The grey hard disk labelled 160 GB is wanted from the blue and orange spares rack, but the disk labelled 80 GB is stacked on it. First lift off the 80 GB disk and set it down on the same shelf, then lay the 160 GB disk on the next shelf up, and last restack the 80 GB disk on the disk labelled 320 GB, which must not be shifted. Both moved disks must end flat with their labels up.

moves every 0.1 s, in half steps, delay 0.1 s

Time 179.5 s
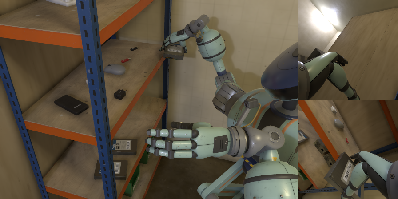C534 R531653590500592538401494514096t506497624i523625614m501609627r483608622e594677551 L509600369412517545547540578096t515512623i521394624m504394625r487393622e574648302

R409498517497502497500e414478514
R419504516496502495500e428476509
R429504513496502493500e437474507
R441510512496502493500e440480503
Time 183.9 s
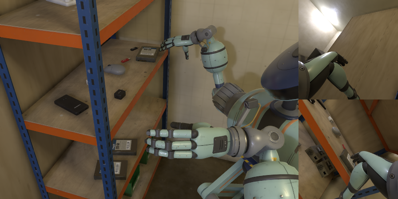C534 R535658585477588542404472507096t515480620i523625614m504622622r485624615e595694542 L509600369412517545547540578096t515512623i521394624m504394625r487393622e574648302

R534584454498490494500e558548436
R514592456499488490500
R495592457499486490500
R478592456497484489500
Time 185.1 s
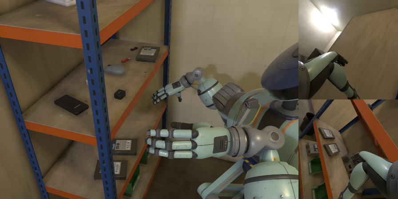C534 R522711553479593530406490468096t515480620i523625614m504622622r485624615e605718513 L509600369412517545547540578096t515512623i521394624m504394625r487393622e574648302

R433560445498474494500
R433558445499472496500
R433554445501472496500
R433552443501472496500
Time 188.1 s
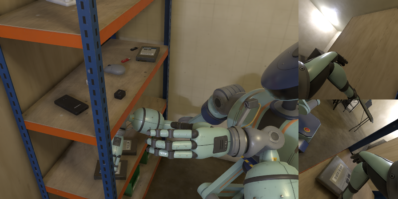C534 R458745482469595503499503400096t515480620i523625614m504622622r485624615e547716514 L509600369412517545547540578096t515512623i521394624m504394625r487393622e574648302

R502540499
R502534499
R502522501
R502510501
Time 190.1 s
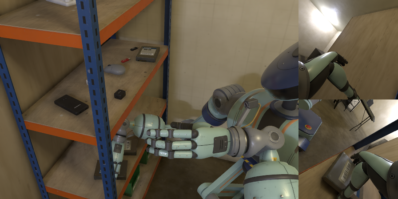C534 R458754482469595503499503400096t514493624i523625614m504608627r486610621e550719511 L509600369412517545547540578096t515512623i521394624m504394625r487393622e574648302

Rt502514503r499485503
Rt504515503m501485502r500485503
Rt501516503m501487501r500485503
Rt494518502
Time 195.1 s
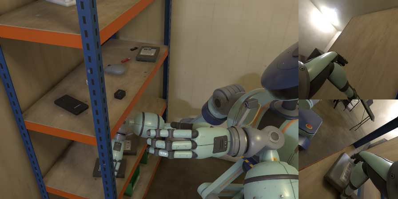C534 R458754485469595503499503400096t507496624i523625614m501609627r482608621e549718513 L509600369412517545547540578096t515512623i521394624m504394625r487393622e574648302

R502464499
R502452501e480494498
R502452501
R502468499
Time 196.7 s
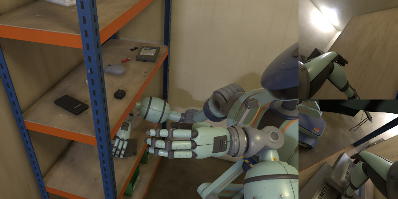C534 R466744510469595504497503400096t505496624i523625614m502609627r483608621e555713523 L509600369412517545547540578096t515512623i521394624m504394625r487393622e574648302

R520498552e499492509
R514506540
R509514524
R506516513
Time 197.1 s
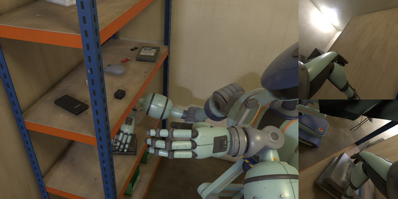C534 R469745520469595504497503400096t504496624i523625614m502609627r483608621e558711526 L509600369412517545547540578096t515512623i521394624m504394625r487393622e574648302

R504514505
hold
hold
hold
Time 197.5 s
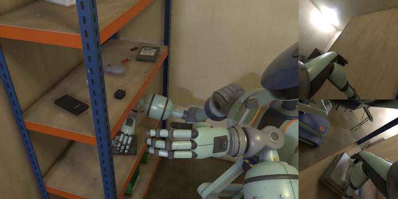C534 R469748521469595504497503400096t504496624i523625614m502609627r483608621e559712526 L509600369412517545547540578096t515512623i521394624m504394625r487393622e574648302

Rt512498501m500509498r499508497
Rt514484496m500513496r497514494
Rt513477493m500515495r497514494
R502502499t510481493m500508497r499511494
Rt501496499m501499500r503502499
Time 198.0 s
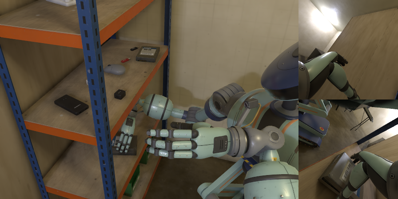C534 R469748521469595504497503400096t517483621i523625614m502621624r480620617e559711526 L509600369412517545547540578096t515512623i521394624m504394625r487393622e574648302

Rt496503501m502496501r505498501
Rt494505502m502496501r505496502
hold
hold
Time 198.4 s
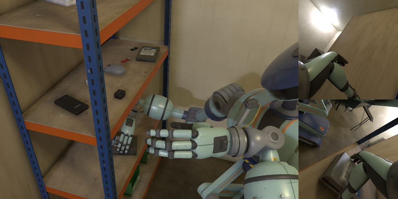C534 R469748521469595504497503400096t517480620i523625614m503620624r484621616e559712526 L509600369412517545547540578096t515512623i521394624m504394625r487393622e574648302

R504482499
R504464499
R513462500
R523470499
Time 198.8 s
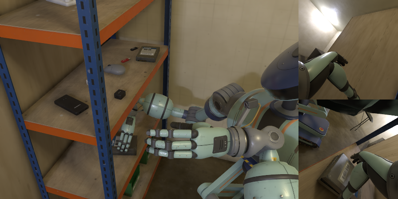C534 R470745521469595504497503400096t515482621i523625614m504619624r486620616e559711527 L509600369412517545547540578096t515512623i521394624m504394625r487393622e574648302

R537482497
R551492495
R567498494
R578498495e557518487
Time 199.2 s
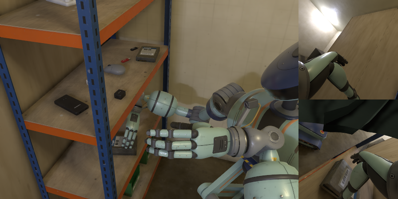C534 R477740520469595504497503400096t515482621i523625614m504619624r486620616e565712528 L509600369412517545547540578096t515512623i521394624m504394625r487393622e574648302

R588498492
R588498492e572502497
R582498494e574488509
R574498494e564490504
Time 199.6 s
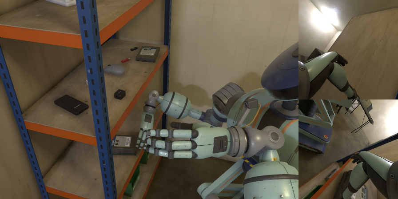C534 R495740518469595504497503400096t515482621i523625614m504619624r486620616e582715525 L509600369412517545547540578096t515512623i521394624m504394625r487393622e574648302

R563500493
R553500496
R543498497
R533498498
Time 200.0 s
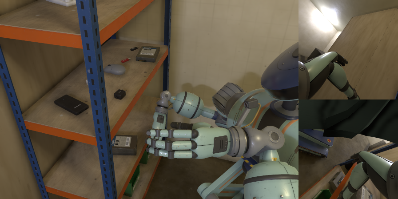C534 R509740517469595504497503400096t515482621i523625614m504619624r486620616e597713524 L509600369412517545547540578096t515512623i521394624m504394625r487393622e574648302

R518500499
hold
hold
hold
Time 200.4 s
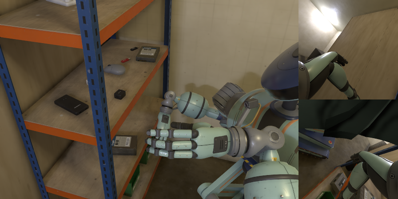C534 R513740517469595504497503400096t515482621i523625614m504619624r486620616e601713523 L509600369412517545547540578096t515512623i521394624m504394625r487393622e574648302

hold
hold
hold
R502500501
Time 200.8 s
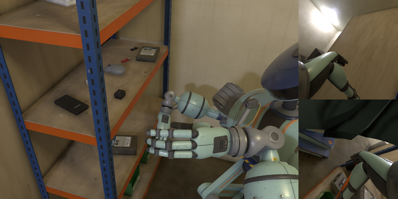C534 R513740517469595504497503400096t515482621i523625614m504619624r486620616e600713523 L509600369412517545547540578096t515512623i521394624m504394625r487393622e574648302

hold
hold
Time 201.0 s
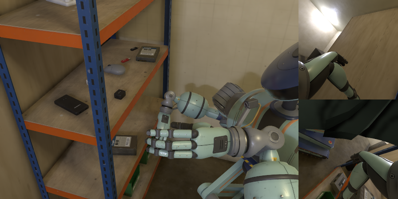C534 R513740517469595504497503400096t515482621i523625614m504619624r486620616e600713523 L509600369412517545547540578096t515512623i521394624m504394625r487393622e574648302

hold
hold
hold
hold
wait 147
done
